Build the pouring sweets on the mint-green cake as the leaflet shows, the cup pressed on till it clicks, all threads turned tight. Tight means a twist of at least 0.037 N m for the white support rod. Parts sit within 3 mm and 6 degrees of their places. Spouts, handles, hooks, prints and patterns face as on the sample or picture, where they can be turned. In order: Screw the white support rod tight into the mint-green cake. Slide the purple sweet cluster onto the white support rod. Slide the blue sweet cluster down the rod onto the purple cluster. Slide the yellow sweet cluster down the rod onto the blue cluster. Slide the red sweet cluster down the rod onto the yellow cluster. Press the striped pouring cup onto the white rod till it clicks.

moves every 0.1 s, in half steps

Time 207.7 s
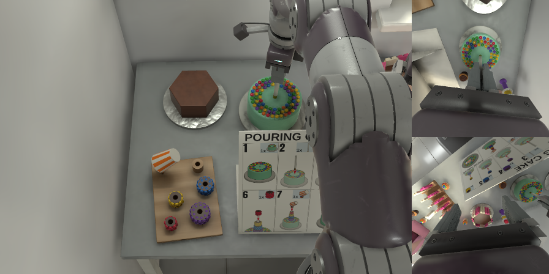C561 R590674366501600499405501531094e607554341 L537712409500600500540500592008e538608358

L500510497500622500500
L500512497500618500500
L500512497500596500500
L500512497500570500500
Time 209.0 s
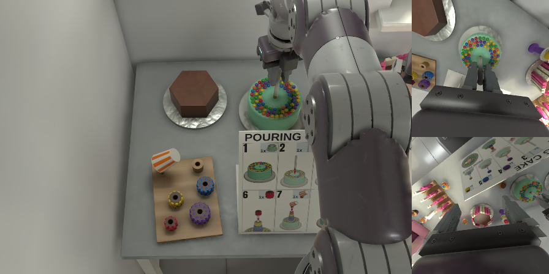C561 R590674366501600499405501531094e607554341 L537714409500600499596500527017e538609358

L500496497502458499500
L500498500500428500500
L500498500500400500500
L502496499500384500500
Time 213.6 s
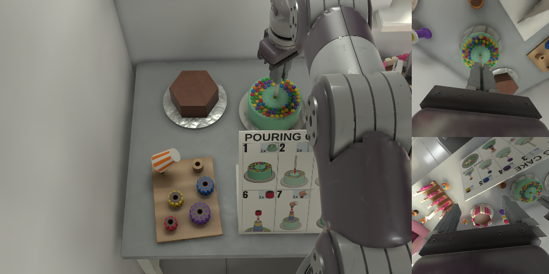C561 R590674366501600499405501531094e607554341 L537712409500600500412500452009e538608357

L500508497500620500500
L500508497500622500500
L500508497500622500500
L499508496500622500500
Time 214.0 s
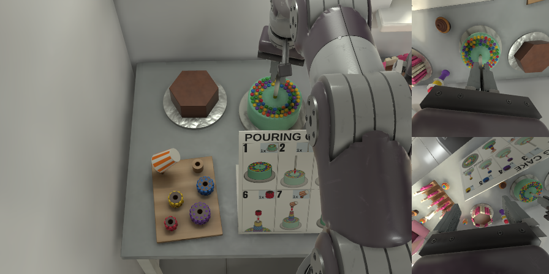C561 R590674366501600499405501531094e607554341 L537712410500600500407500538009e538608357

L499508496500622500500
L499508496500622500500
L499508496498622501500
L499508496498622501500
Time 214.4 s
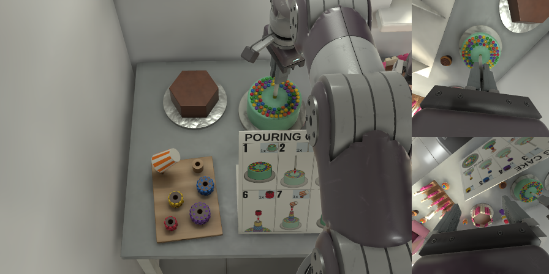C561 R590674366501600499405501531094e607554341 L537712410500600500471500596009e538608358

L499508496500624500500
L499508496500624500500
L499508496500622500500
L499506496500622500500
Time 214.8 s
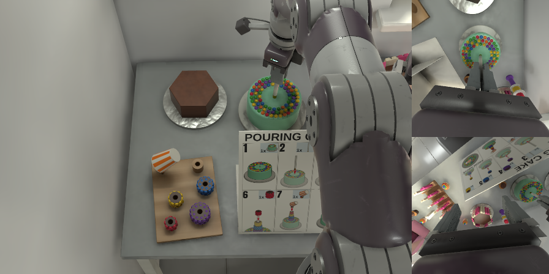C561 R590674366501600499405501531094e607554341 L537712409500600500556500583009e538608358

L500506497500620500500
L499506498500602500500
L500506497500578500500
L500506497500544500500
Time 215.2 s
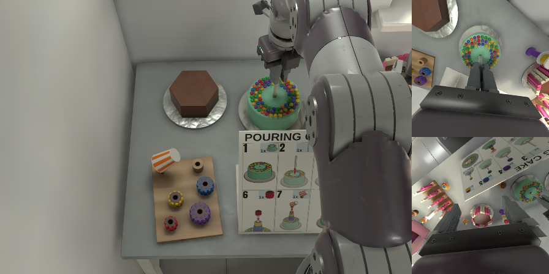C561 R590674366501600499405501531094e607554341 L537713409500600500595500530009e538608357

hold
L500506497500504500500
hold
L500506497499502498509
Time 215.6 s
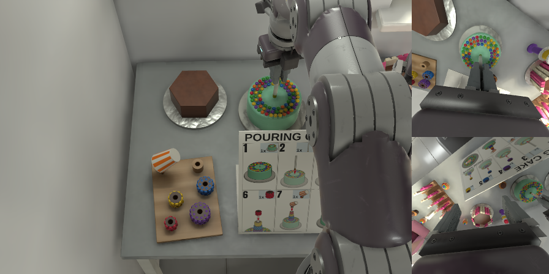C561 R590674366501600499405501531094e607554341 L537713409500600500596500528010e538608357

hold
L500502497500500500500
L500498497
L500496497500500500536
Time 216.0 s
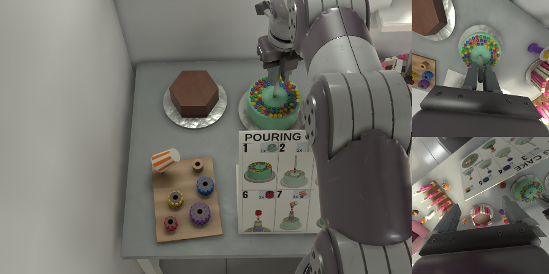C561 R590674366501600499405501531094e607554341 L537714409500600500596500527033e538609358

L502494499
L502488499
L500472497
L500454497
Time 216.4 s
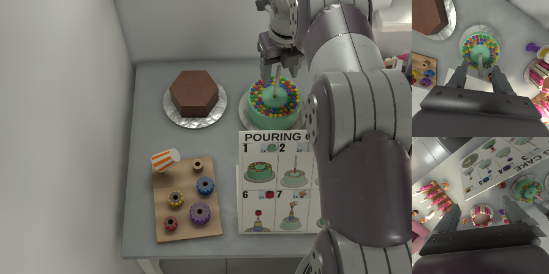C561 R590674366501600499405501531094e607554341 L537709409500600500596500527054e538606357

L499440496501498502500
L499434496501492502500
L498442491501474502500
L495458487503454500500
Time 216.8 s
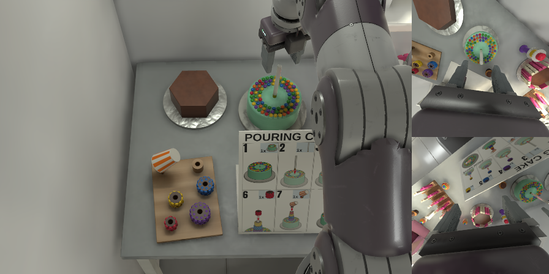C561 R590674366501600499405501531094e607554341 L537697408499600502592500540054e538595355

L491478482504432502500
L488494479505414506500
L487502474506404508500
L488504471505400509500
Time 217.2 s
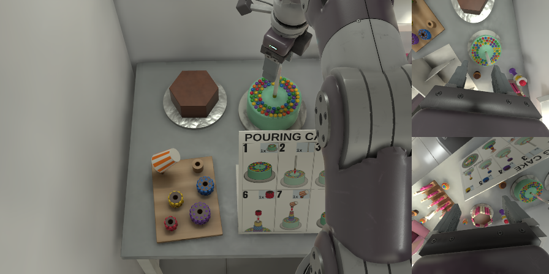C561 R590674366501600499405501531094e607554341 L534696405495600504557500582054e539590352

L488504471503400508500
L488504471502400509500
L488506471500398510500
L489506470497398510500
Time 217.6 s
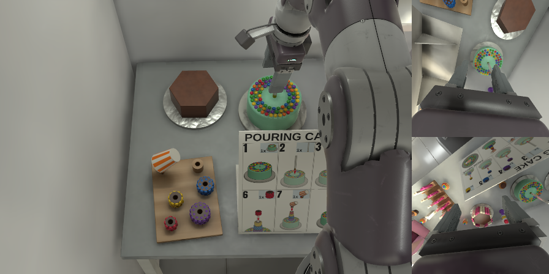C561 R590674366501600499405501531094e607554341 L532697399487599498486500599054e540589351

L488504469496398508500
L490504467495398509500
L493504468493400508500
L493504468492400506500
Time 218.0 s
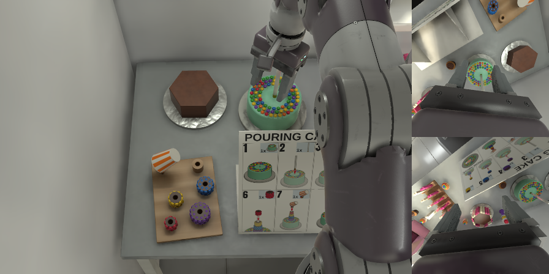C561 R590674366501600499405501531094e607554341 L529699391489598483416500555054e538592352

L490506465492400503500
L486506463491400502500
L476508456490400500500
L463508450489400499500
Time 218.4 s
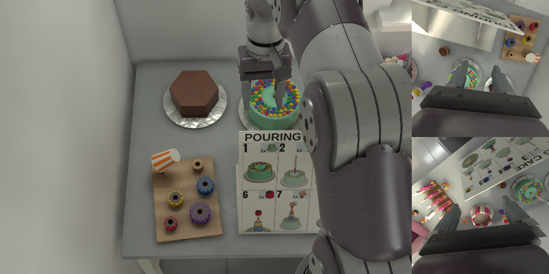C561 R590674366501600499405501531094e607554341 L525701383505596473401500483054e531594352

L454510444489400496500
L449510441489400493500
L446510441490400490500
L446512443491402489500
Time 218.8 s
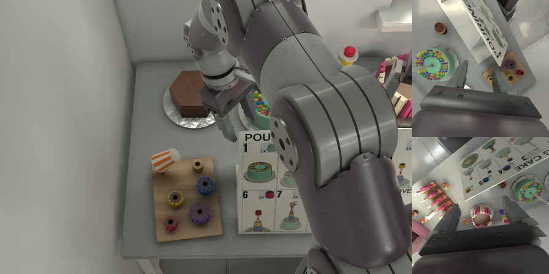C561 R590674366501600499405501531094e607554341 L514703371530593478440501420054e515593347

L444512445494402489500
L444510447494402489500
L442510449499402488500
L443514450501404489500
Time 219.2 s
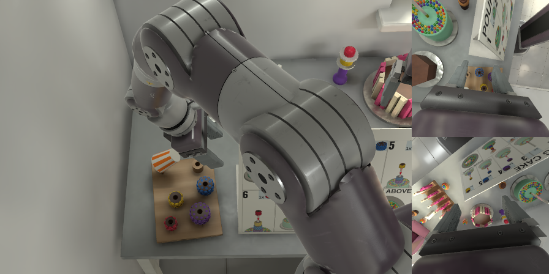C561 R589674366501600499405501531094e607554341 L501706360545589505510500401054e498592334

L451524454503414490500
L462538458502428493500
L479558460502448496500
L493574462502464499500
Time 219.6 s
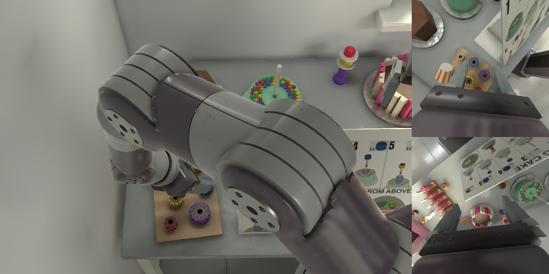C561 R589674366501600499405501531094e607554341 L494716350542587527556499417054e487598322

L499580463500470500500
L500576464501474502500
L499560470501478502500
L497542480501484502500
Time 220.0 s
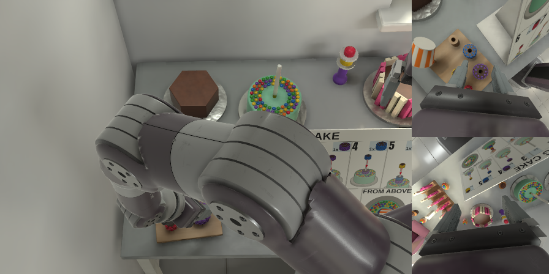C561 R589674366501600499405501531094e607554341 L494731344536586535570499429054e484612316

L498526491
L502514499
L503506500
hold
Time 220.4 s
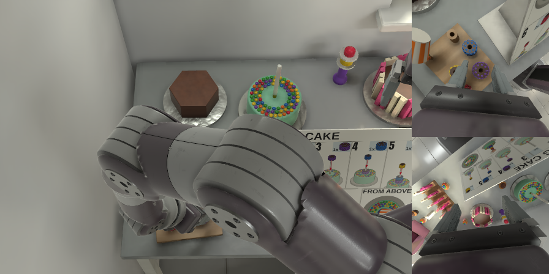C561 R589674366501600499405501531094e607554341 L494734343536586536571500430054e484616315

hold
L502498499
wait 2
L502500499
L503502498
L503510495
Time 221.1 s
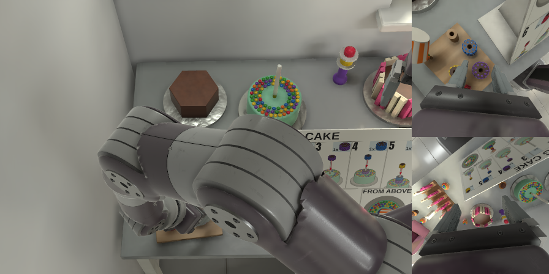C561 R589674366501600499405501531094e607554341 L494735343535586536571500430054e484616315

L505518493
L505524496
L502526499
L502520499
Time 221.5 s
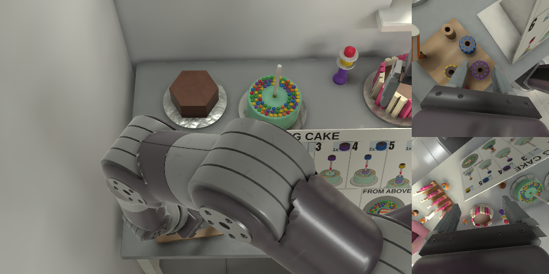C561 R589674366501600499405501531094e607554341 L494740342536586536571500430054e483621315

L503510498
L503502498
L502500499
hold
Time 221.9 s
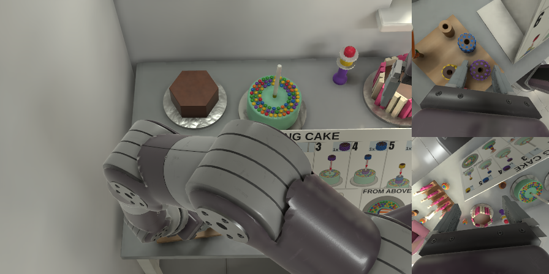C561 R589674366501600499405501531094e607554341 L494742342536586536571500430054e483623315

L502498499498500501497
L502498499498500501496
L502498499500500500497
hold
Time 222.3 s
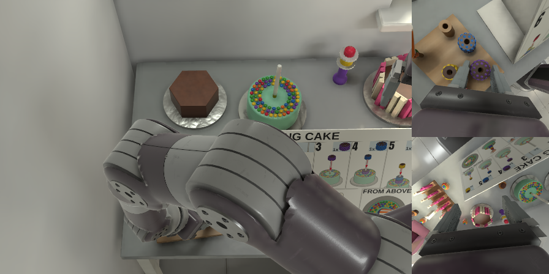C561 R589674366501600499405501531094e607554341 L494742342535587535571499430048e484623315

L502498499501500502497
hold
L502498499500500500497
hold
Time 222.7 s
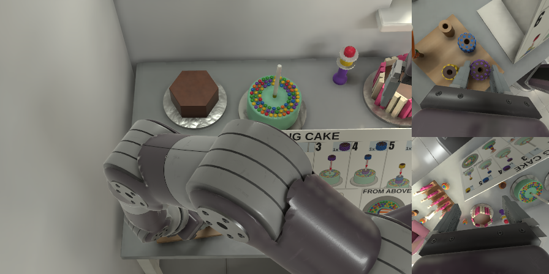C561 R589674366501600499405501531094e607554341 L494742342535587535571500430045e484623315

hold
L503498500500500500496
L503498500500500500509
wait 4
L502494499
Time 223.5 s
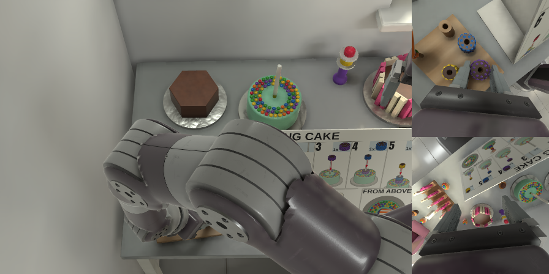C561 R589674366501600499405501531094e607554341 L494742342535587535571499430045e484623315

L502488499
L502474499
L503460500
L504448512
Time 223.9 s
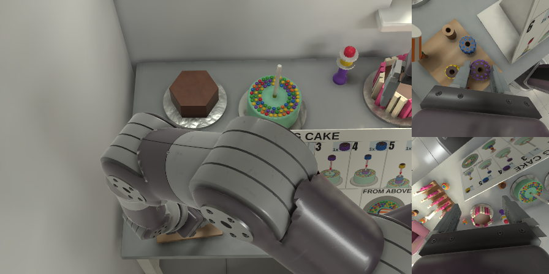C561 R589674366501600499405501531094e607554341 L494737342535587535571500430045e484618315

L508442527
L513440549
L517442568
L520444584
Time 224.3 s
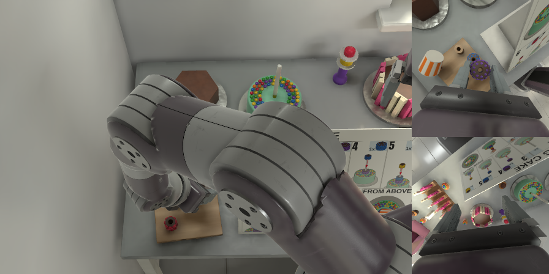C561 R589674366501600499405501531094e607554341 L496725352535587535571500430045e488607321

L522444590
L521444592
L520444591
L522446590
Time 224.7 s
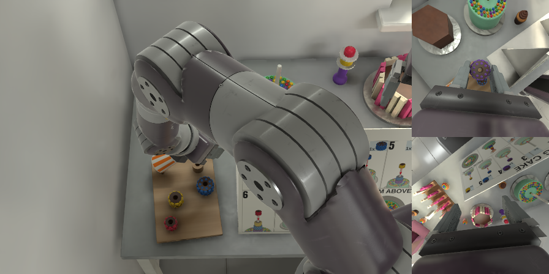C561 R589674366501600499405501531094e607554341 L500714372535587535571500430045e496598332

L526446589
L538450582
L551454575
L566458565502500499500
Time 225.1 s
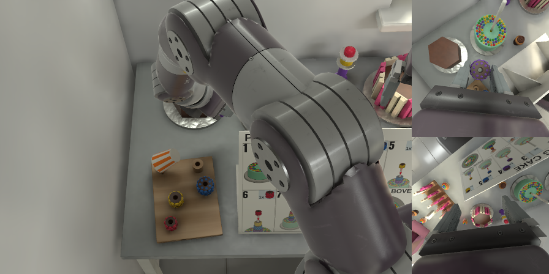C561 R589674366501600499405501531094e607554341 L507704390535587535571500430045e505593340

L581462558
L589464555
L589466552
L584470549
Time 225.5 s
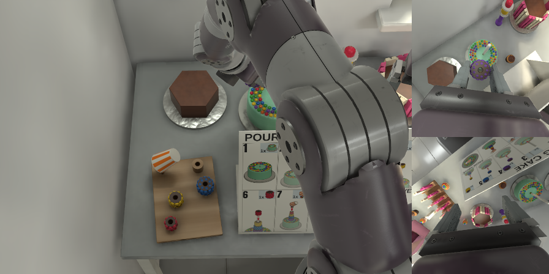C561 R590674366501600499405501531094e607554341 L525697403535587536571500430045e518588345

L574474543
L553484532
L534496517
L515504506
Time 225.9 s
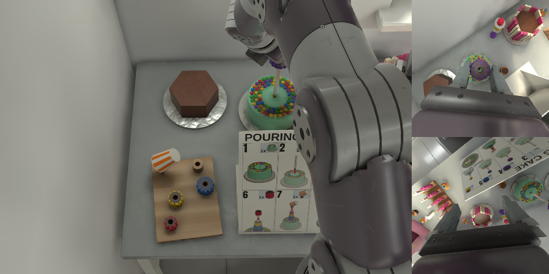C561 R590674366501600499405501531094e607554341 L537694410535587536571500430045e526587348

L503506500
L500504497
L500502497
L502500499500502500500
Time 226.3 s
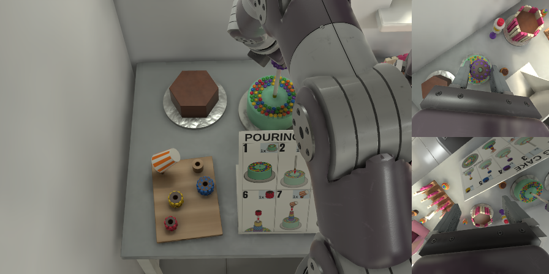C561 R590674366501600499405501531094e607554341 L538695411535587536571500430045e526588349

hold
L499498498500500500500
hold
hold
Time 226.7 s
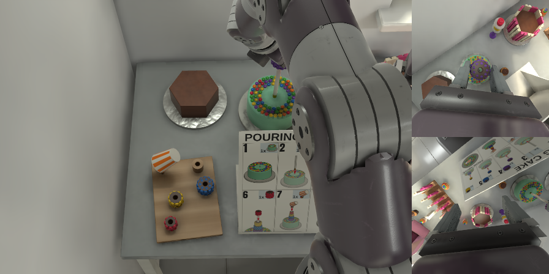C561 R590674366501600499405501531094e607554341 L538695411535587536571500430045e526589349

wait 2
L500500497
L498504497
L498508497
L498514497
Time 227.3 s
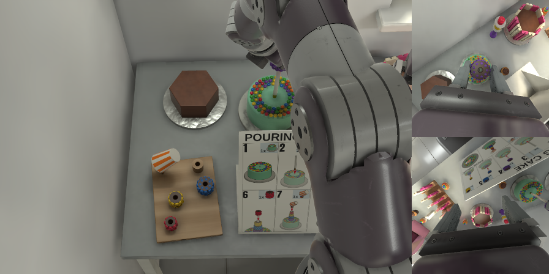C561 R590674366501600499405501531094e607554341 L537697410535587536571500430045e525590349

L499526498
L499544498
L500558500
L500566500
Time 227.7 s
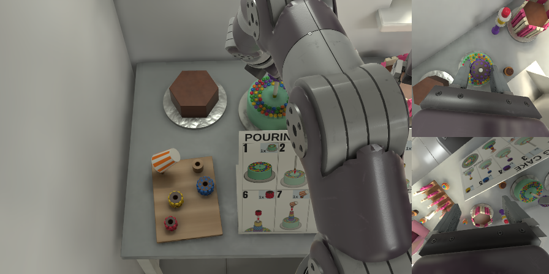C561 R590674366501600499405501531094e607554341 L537707410535587535571500429045e525598351

L500570500
L500570500
L500568500
L502554499
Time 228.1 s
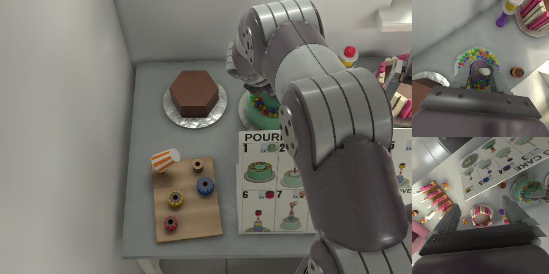C561 R590674366501600499405501531094e607554341 L537723410535587535571500429045e524612353

L500538497
L500518497
L500506497
hold
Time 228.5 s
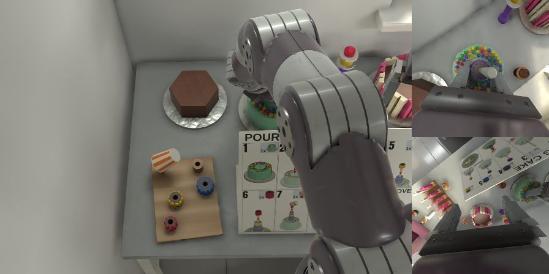C561 R590674366501600499405501531094e607554341 L537727410535587535571500430045e524617354

hold
hold
L502498499500500500510
L502498499500500500509
hold
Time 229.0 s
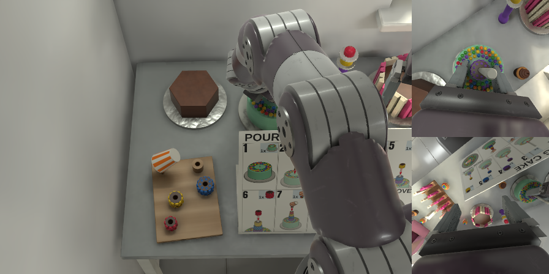C561 R590674366501600499405501531094e607554341 L537727410535587535571500430054e524618354

L500498497
L499498496
L496496495
L491490489
L484484480
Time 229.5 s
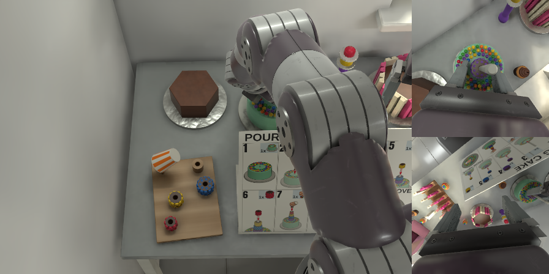C561 R590674366501600499405501531094e607554341 L536726409535587535571500430054e523617353

L472480471
L459480461500502500500
L446486451500504500500
L434498442500506500500
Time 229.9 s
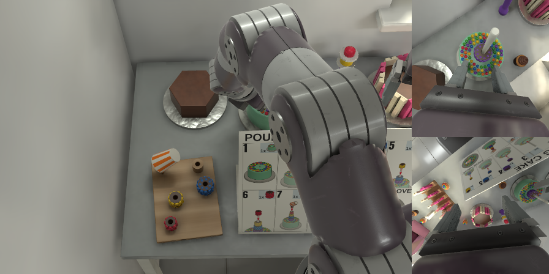C561 R590674366501600499405501531094e607554341 L528723402536587535570500429054e517611349

L426508438500508500497
L421516435498508501500
L423518431498508501497
L431518425498508501500
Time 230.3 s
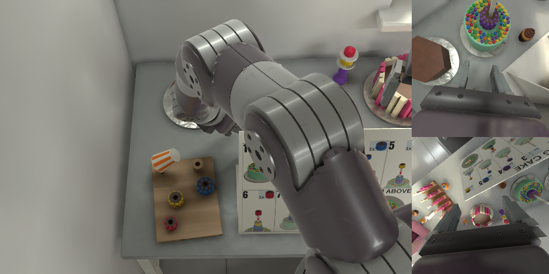C561 R589674366501600499405501531094e607554341 L511725388538586533566500425048e504612342

L442518416500508500500
L454518409501508502500
L465516406500508503500
L473516410498508501500
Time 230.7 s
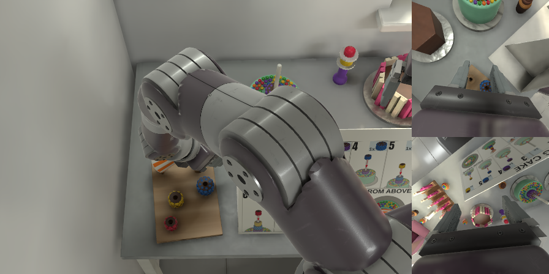C561 R589674366501600499405501531094e607554341 L502729372540586532562500421048e494614333

L479518428498508501500
L487518451
L495514474
L499512488
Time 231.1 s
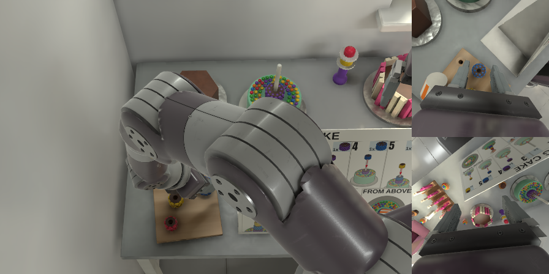C561 R589674366501600499405501531094e607554341 L497733358541586530558500419048e489616327

L502508496
L502504499
hold
hold
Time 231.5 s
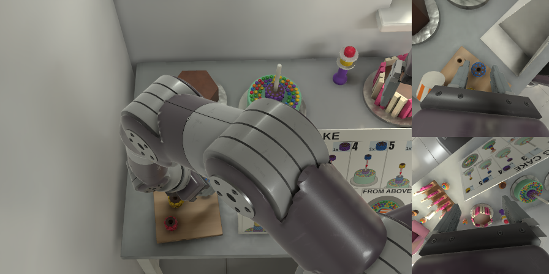C561 R589674366501600499405501531094e607554341 L497734358541587529558500419048e489618327

hold
L502500499
L502502499
L501510502
L501518502
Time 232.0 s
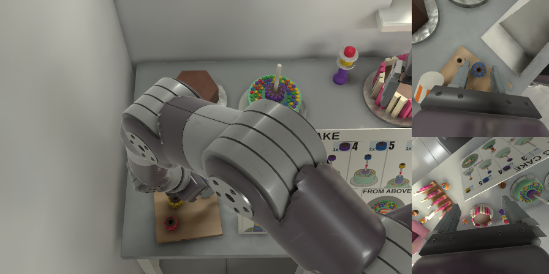C561 R589674366501600499405501531094e607554341 L497736358541587529558500419048e489619327

L500524500
L500526500
L500520500
L502510499
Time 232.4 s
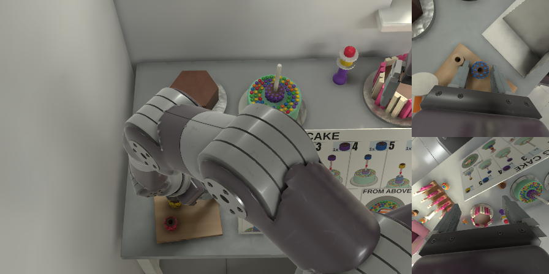C561 R589674366501600499405501531094e607554341 L497741358541587529558500419048e488624327

hold
hold
L502498499500500500497
L502498499500500500496
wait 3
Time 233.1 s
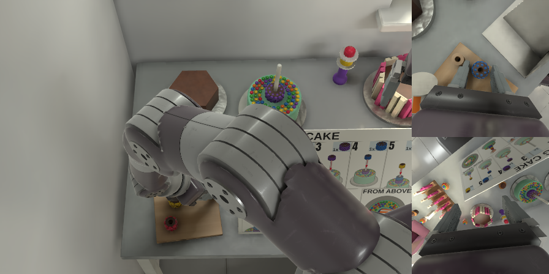C561 R589674366501600499405501531094e607554341 L497742358541587529558500419045e488625327

hold
L503498500500500500497
hold
L502498499500500500497
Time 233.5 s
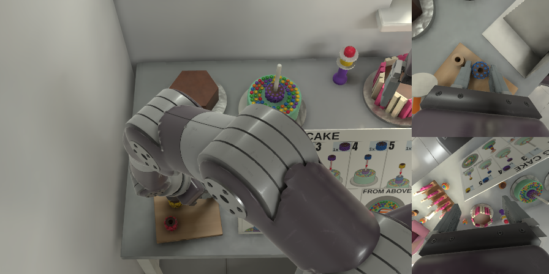C561 R589674366501600499405501531094e607554341 L497742358541587529558500419039e488625327

hold
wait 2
L502496499
L503490500
L502476503
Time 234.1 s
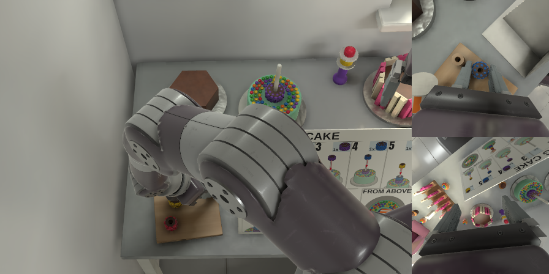C561 R589674366501600499405501531094e607554341 L497741358541586529558500419039e488624327

L506462508
L516446523500498500500
L522434541
L527426557500496500500
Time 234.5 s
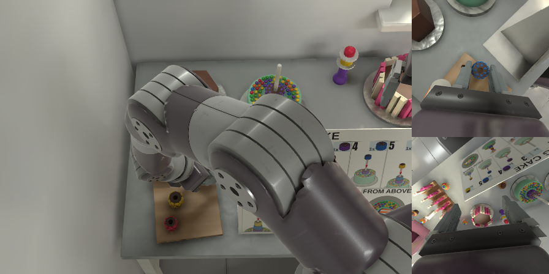C561 R589674366501600499405501531094e607554341 L499731364540587529559500419039e491614330

L533422568500494500500
L537420573502494499500
L537420573500494497500
L537422573500494497500
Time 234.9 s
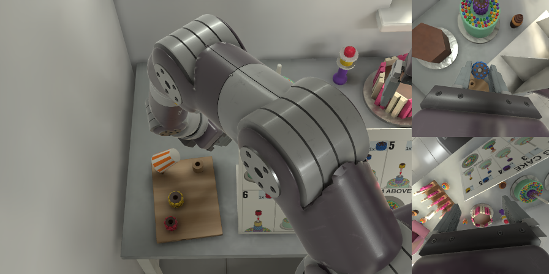C561 R589674366501600499405501531094e607554341 L506714379539587531563500422039e500601337

L538424572500494500500
L549432569500494500500
L559440568502494499500
L572454566502494499500
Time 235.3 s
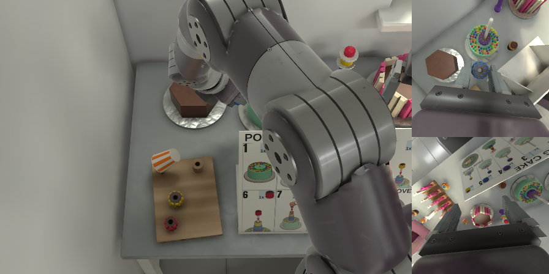C561 R589674366501600499405501531094e607554341 L516700395537587533567500426039e510591342

L579462562502494499500
L581470558500494500500
L573474552500494500500
L555486538502496499500
